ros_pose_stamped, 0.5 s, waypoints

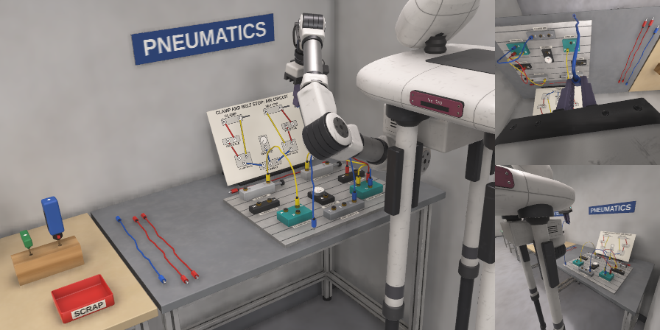R 500 171 448, 24 2 -97, -16 99 -1, 14. Base. Camera -708 1072 892, 79 -47 -39, -53 -85 -6
pose: {position: {x: 0.5002, y: 0.1709, z: 0.4483}, orientation: {x: -0.079, y: 0.989, z: 0.003, w: 0.122}}
gripper: {position: 0.0144}
base: {forward: 0.0000, left: 0.0000, turn_left: 0.000}

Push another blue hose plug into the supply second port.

pose: {position: {x: 0.6161, y: 0.2818, z: 0.4649}, orientation: {x: 0.205, y: 0.958, z: -0.045, w: 0.197}}
gripper: {position: 0.0004}
base: {forward: 0.0000, left: -0.0001, turn_left: 0.000}
